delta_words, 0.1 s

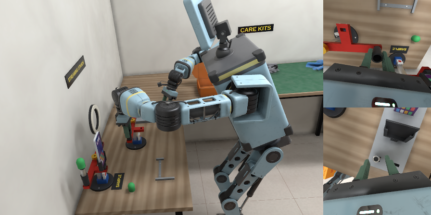R -54 817 1546, -40 89 -22, -50 -1 87, 44. L -229 727 1125, 1 100 -1, -18 -1 -98, 27. Base. Camera 1703, -4 47 88, 100 9 0

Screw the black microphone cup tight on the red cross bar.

R right 0 L near 1 cw 16 close 27 B500500500
